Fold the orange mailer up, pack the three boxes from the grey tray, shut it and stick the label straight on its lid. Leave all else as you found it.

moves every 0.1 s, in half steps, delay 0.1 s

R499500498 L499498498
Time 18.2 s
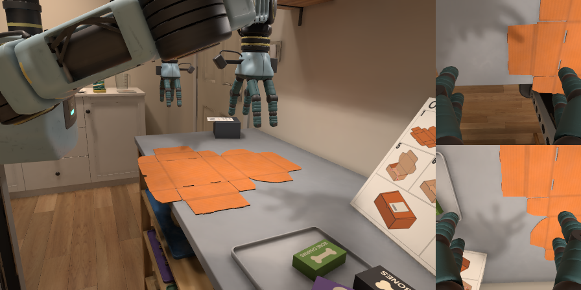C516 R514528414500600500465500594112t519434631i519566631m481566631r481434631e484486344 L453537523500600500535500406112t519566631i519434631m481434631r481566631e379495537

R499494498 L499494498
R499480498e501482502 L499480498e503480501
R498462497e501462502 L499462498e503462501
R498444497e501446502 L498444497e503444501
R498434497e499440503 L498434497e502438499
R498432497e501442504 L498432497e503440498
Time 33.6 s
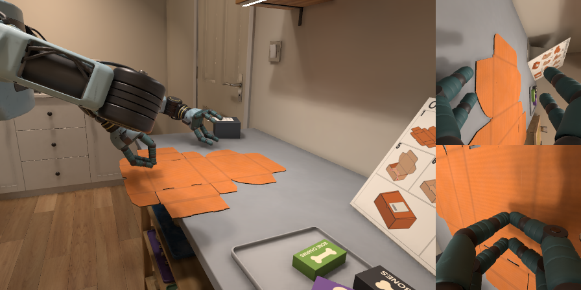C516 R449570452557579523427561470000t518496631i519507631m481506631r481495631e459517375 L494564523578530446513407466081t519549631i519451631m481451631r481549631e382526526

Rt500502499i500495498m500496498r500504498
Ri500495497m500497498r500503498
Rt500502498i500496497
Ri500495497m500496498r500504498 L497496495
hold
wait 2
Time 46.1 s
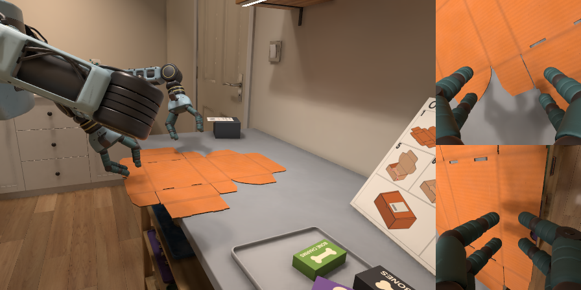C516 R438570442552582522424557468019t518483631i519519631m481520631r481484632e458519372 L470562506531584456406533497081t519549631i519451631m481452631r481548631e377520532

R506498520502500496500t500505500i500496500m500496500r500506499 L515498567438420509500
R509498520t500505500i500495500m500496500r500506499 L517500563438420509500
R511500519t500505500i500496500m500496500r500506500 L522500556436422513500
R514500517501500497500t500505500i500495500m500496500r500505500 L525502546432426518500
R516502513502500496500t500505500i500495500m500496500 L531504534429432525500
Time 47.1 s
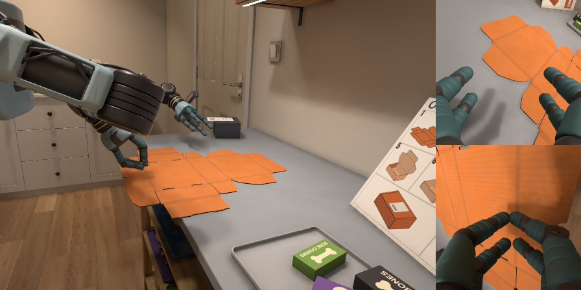C516 R444571450555580523426560469000t518495631i519508631m481512630r481496631e458518376 L483562525568547443466452419081t519549631i519451631m481452631r481548631e376529528

R522506507502500496500i500495498m500495499 L547508494419452537500
R521506505 L544508494420452536500
R518504505 L540506494430458532500
R514506503 L533504494442464526500
R508520502i500496498 L521502495463478516500
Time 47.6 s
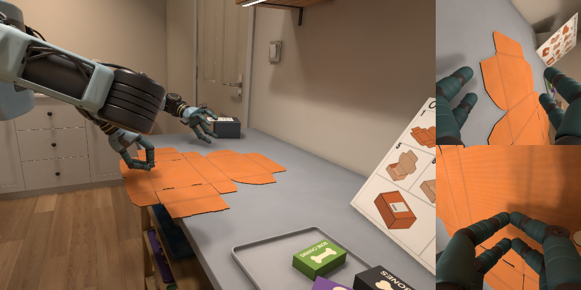C516 R448572451557579523427561470000t518496631i519508631m481510631r481497631e458518376 L492564525576534444502413451081t519549631i519451631m481452631r481548631e382530524

R504534499 L509500496481488508500
R500536500
R499530498
R499522498
R499516498t500502499m500497499
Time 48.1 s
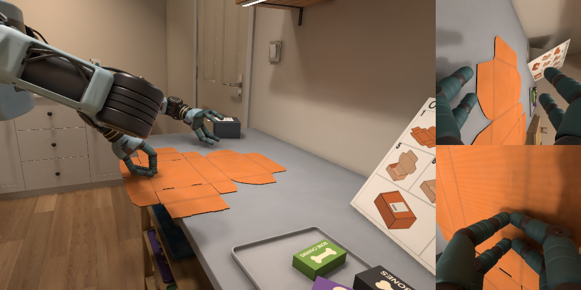C516 R449578452557579523427561470000t518496631i519508631m481510630r481497631e458520376 L495564524579530446513407467081t519549631i519451631m481452631r481548631e384530522

R499514498r500504498
Rm500499500
Ri500498499
Rr500504498
hold
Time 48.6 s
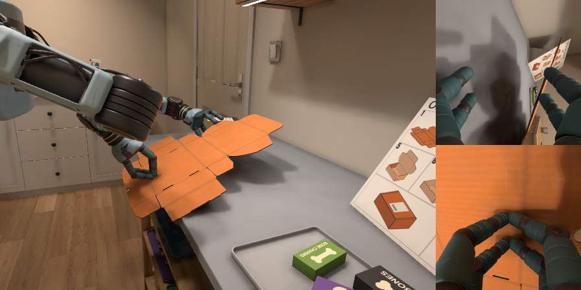C516 R449579452557579524427561470000t518495631i519507630m481508630r481496631e457521376 L495564524579530446513407466081t519549631i519451631m481452631r481548631e384530522

Rt500502499
hold
Rm500500499
Rr500504498
Ri500499500 L498498497
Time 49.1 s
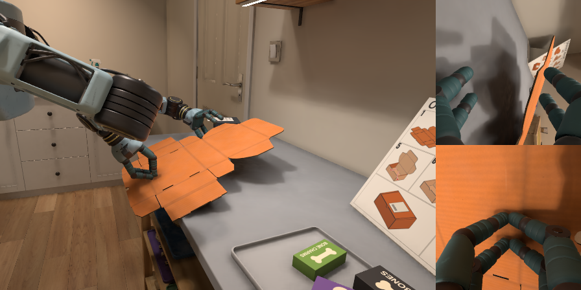C516 R449579452557579524427561470000t518494631i519507630m481508629r481495631e457521376 L495564524579530446513407466081t519549631i519451631m481452631r481548631e384530522

Ri500499499
Rt500502498
hold
hold
Rm500500501r500503498
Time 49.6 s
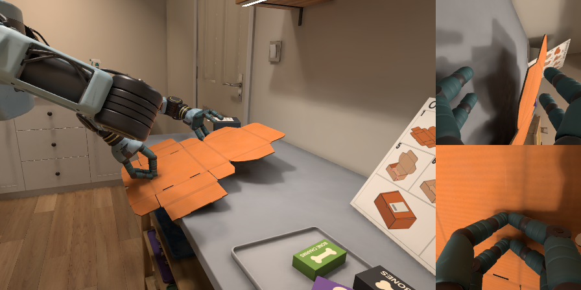C516 R449579452557579524427561470000t518494630i519507629m481508629r481496631e457521376 L495564524579530446513407466081t519549631i519451631m481452631r481548631e384531522

L504498488
Rt500502500 L510498469
Ri500499500 L522498444
Ri500499500 L532498419
L536496412
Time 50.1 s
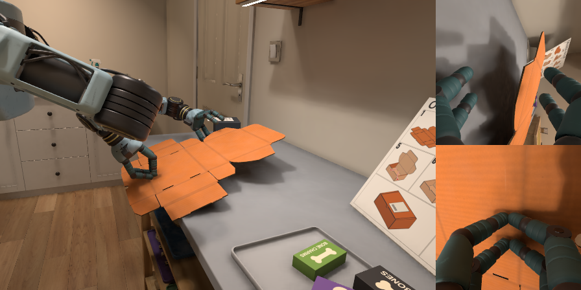C516 R449579452557579524427561470000t518494631i519507629m481508629r481495630e457521376 L497564519579530446513407466081t519549631i519451631m481452631r481548631e384532521

L532496417
R502498499 L523498438t500494500i500505500m500505500r500495500
R504490499i500499500 L514502464
R508480502t500501499 L504504485t500494500i500505500m500505500r500495500
R514474503 L499506496t500494500i500505500m500505500r500495500
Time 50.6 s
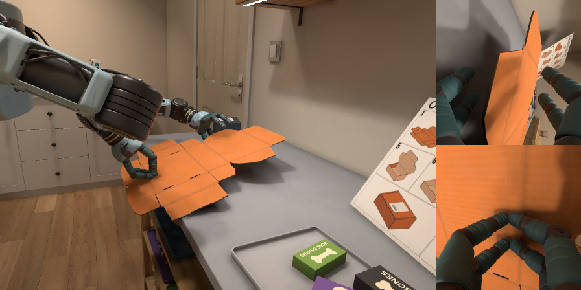C516 R449579452557579524427561470000t518494631i519507630m481509629r481495630e457520376 L503564506579530446513407466074t519545631i519454631m481455631r481545631e386534518

R530472511t500501499i500499499 L497506499t500494500i500500501m500505500r500495500
R554474521m500499499 L496506501t500495500i500499500m500505500r500495500
R567486526t500502499i500498499 L496506501t500495500m500505500r500495500
R566504525r500503499 L497506499t500495500m500505500r500495500
R547522519t500505498i500493497m500493497r500508496 L494498499505502497500t500495500m500505500r500495500
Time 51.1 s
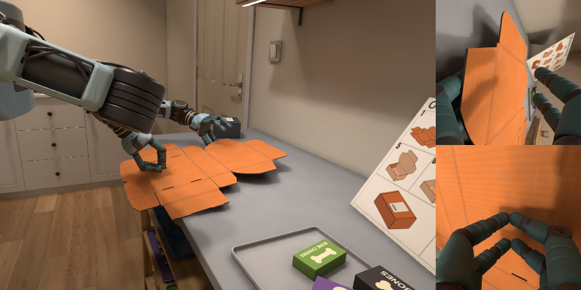C516 R456575455557579523427561470000t518494630i519508630m481510630r481496630e459517375 L503566506579530446513407466066t519537631i519455631m481461631r481539631e386534517

R526536509t500502499i500498499m500498499r500503499 L488484496513510491500t500495500m500499500r500495500
R509534503t500499501i500501501m500500501r500498501 L482470491523516481500t500495500m500498500r500495500
R502524499m500502502 L477458484532522476500t500495500r500495500
Rt500499501i500503502r500499501 L474454479537526469500t500495500r500495500e479494522
Ri500504503m500504503 L470452474540530467500t500495500m500501500r500495500e476492524
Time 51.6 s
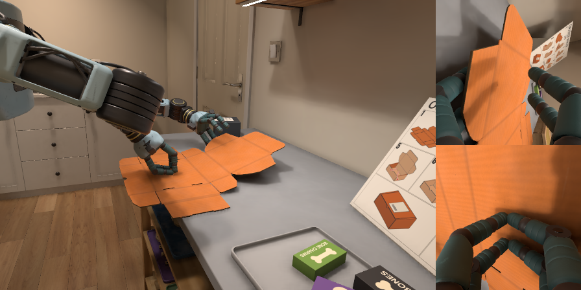C516 R462579458557579524427562470000t518492631i519505628m481506628r481493631e458518375 L500562504577529443500412453058t519529631i519455631m481459631r481532631e383534519

Ri500504503m500504504 L466454472543532463500t500495500m500501500r500495500e473496524
Rt500499499i500509503m500509503r500501499 L461454471543532460500t500495500m500501500r500495500e470500521
Rt500502498i500504501m500504502r500507497 L458456471542532459500t500495500m500501500r500495500e469502519
Rt500503498 L454458469542534459500t500495500m500501500r500495500
Rr500507497 L452462465542534459500t500496500r500495500
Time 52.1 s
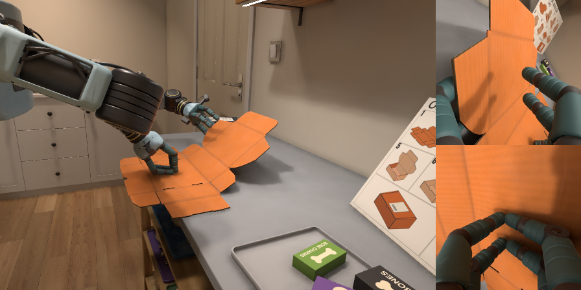C516 R462579458557579524427561470000t518490631i519503627m481504627r481492632e458518375 L493553500572528437470431435051t519522631i519455631m481458631r481526631e378534523

L448464463541534457500t500496500r500495500
Rr500506497 L445468463538532457500t500496500m500501500r500495500
L442474462536532458500t500496500r500495500
Ri500505502m500506502 L440478463535532459500t500496500m500501500r500495500
L437484466533532460500t500496500m500501500r500495500
